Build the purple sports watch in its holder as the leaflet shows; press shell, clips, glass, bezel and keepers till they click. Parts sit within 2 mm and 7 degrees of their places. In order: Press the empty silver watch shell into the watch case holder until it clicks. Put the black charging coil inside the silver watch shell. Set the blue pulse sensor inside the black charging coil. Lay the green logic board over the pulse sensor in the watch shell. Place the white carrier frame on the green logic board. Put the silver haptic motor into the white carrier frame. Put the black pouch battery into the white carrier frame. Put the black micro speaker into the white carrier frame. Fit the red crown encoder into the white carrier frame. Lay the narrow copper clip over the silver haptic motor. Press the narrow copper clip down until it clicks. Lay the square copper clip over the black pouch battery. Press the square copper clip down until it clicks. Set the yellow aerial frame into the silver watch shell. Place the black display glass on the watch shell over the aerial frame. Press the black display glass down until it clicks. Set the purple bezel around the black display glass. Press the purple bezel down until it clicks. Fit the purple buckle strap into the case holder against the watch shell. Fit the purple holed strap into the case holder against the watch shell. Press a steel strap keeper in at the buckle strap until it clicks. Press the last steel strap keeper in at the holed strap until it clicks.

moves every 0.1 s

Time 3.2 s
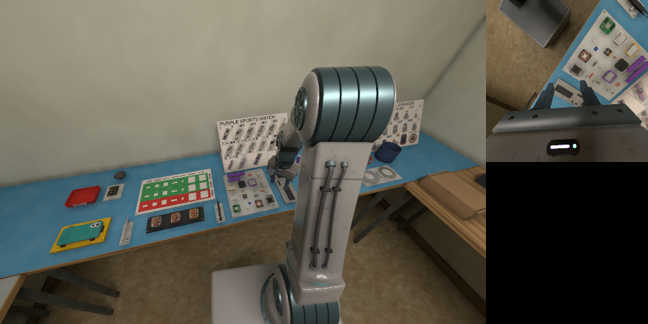C544 R541649366500600499422501563051e534527303

R490526511501520500500
R489525510500520500500
R489525510500520501500
R489525511500520500500
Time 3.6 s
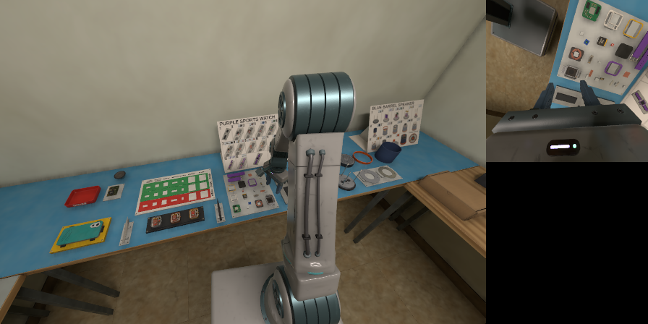C544 R537660370500600500443500582051e530532313

R489526511501520500500
R489525510501520500500
R490523509500520500500
R492520509500518500500
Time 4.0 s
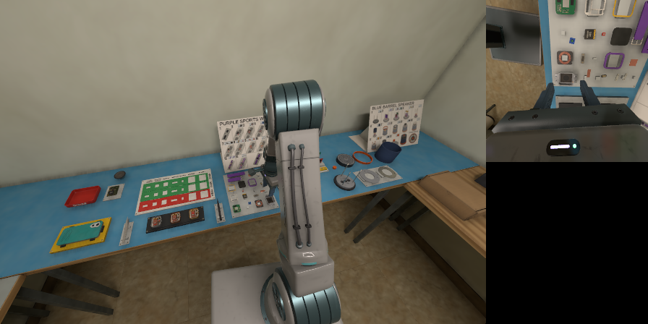C544 R532669374501600500469501595051e525538323

R495513505500512500500
hold
R500499500
hold
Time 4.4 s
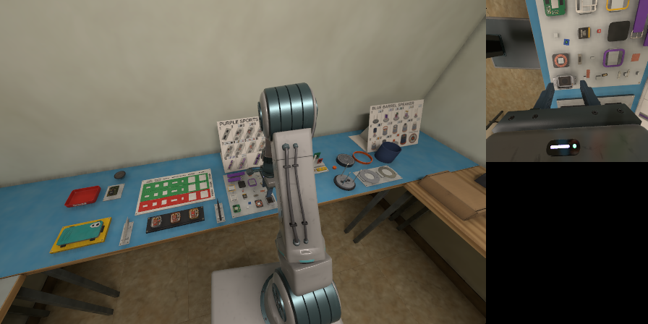C544 R532672375501600500476500597051e523540326

R501502500500500500504
R506513500
R512524499
R515531499500500501500
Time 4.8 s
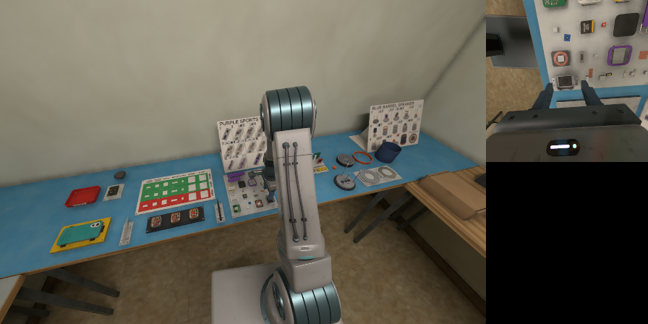C544 R535678375501600500476500597055e524543329

R514530499
R509519499
R503507500501501500500
hold
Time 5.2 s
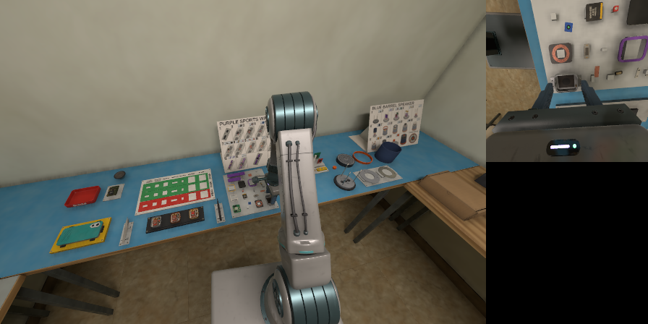C544 R538685374500600500477500597055e528548335

hold
R500504499
R500508499
R500508499
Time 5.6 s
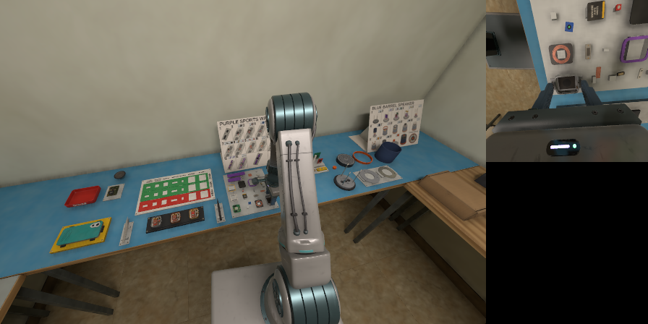C544 R538687374500600500477500597055e528548335

R500505500
hold
hold
R501500500500499500485
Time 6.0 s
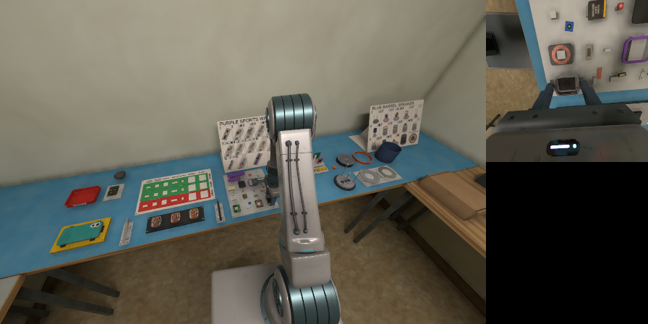C544 R538688374500600501477499597055e529549336

hold
R500500500
hold
R500500500500500500492
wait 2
R500493500
R500486500
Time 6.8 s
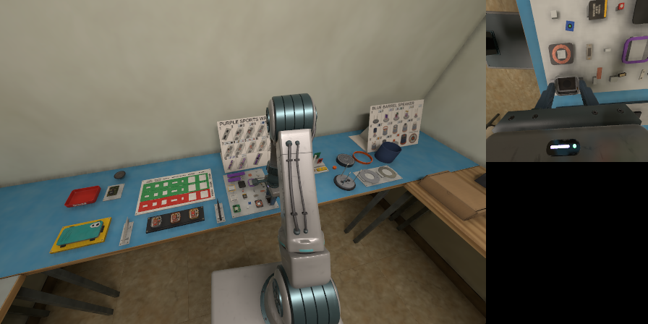C544 R538687374500600500476500597048e529549336

R500488500
hold
R500500500
hold
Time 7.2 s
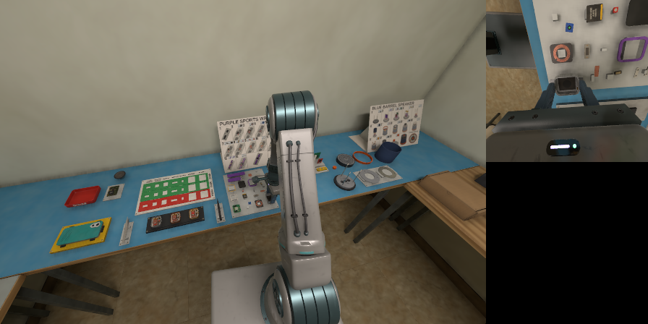C544 R538684374500600500476500597048e528547334

R502500502
R510500513
R520501527
R528501537
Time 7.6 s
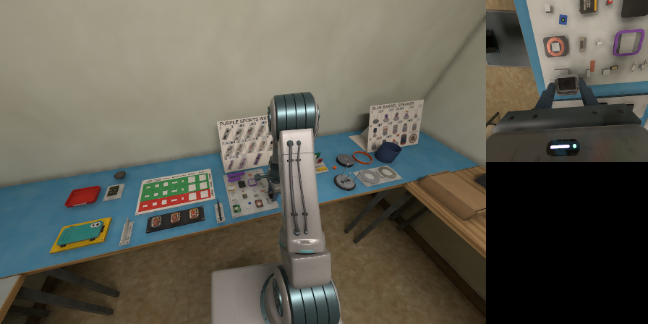C544 R540684378500600501476500597048e530549336

R531502541
R532501543
R531501542
R527501536
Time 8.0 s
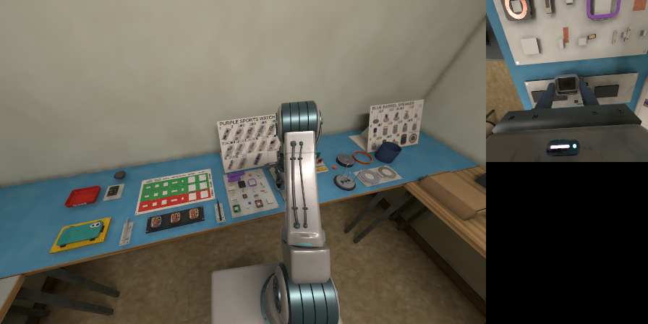C544 R554685396500600500476500597048e536557343

R521502527
R512503515
R504504506
R500503501
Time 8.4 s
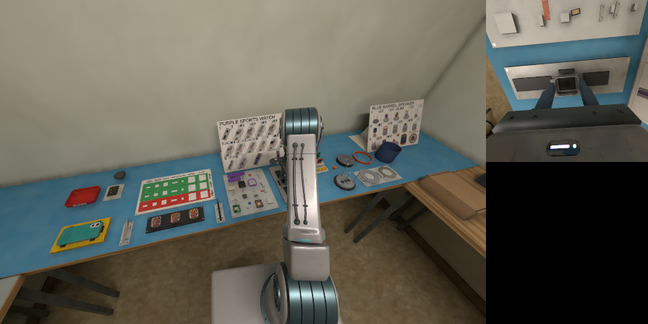C544 R560686404500600500476500597048e540563347

hold
hold
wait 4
R498499500
R497499501499500500500
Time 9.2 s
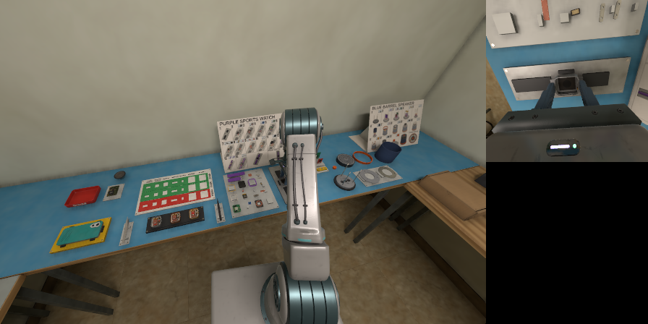C544 R560686404500600501476499597048e539563347

hold
R501501500
hold
hold
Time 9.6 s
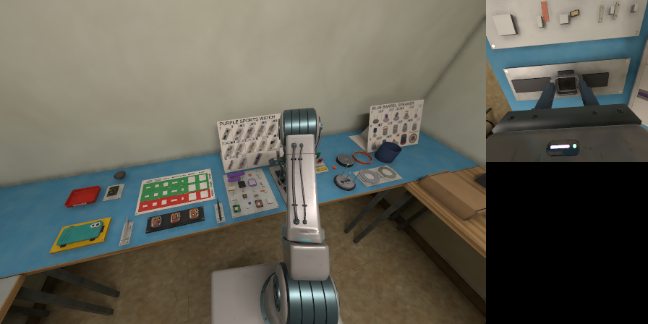C544 R560686404500600500476500597048e539563348

hold
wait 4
R500502500
R500504500
R500505500
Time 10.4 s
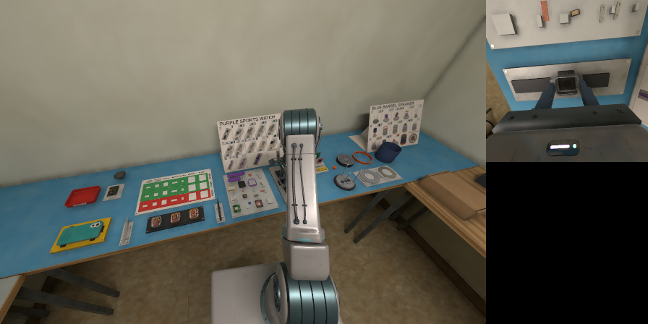C544 R560687404500600500476500597048e539564348

R500504499
hold
hold
R500500500
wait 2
R500502500
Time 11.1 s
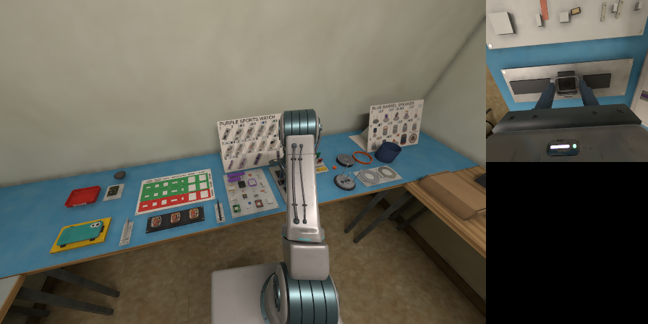C544 R560688404500600500476500597048e539564348

R500504500
R500506500
R500508500
R500511500
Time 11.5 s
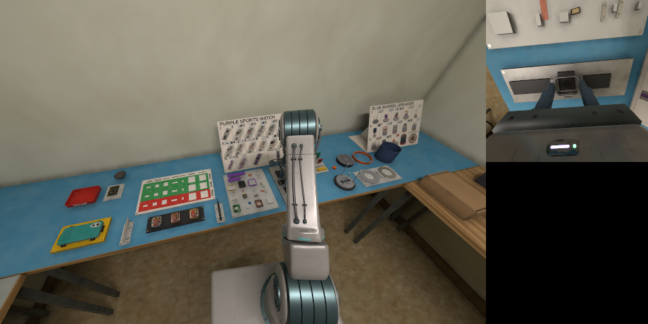C544 R560688405500600500476500597048e540564349

R500513500
R500515500
R500516500
R500517500
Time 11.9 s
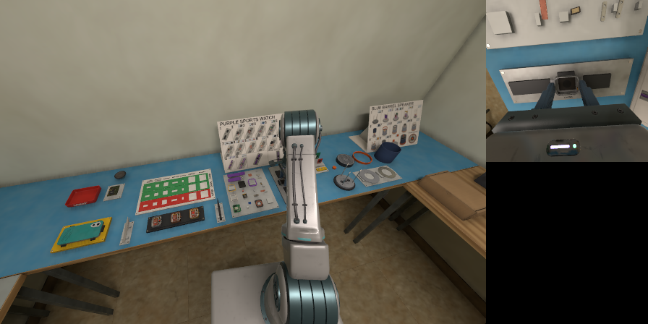C544 R560689405500600501476499597048e540565350

R500515500
R500510500
R500504500
R500503500
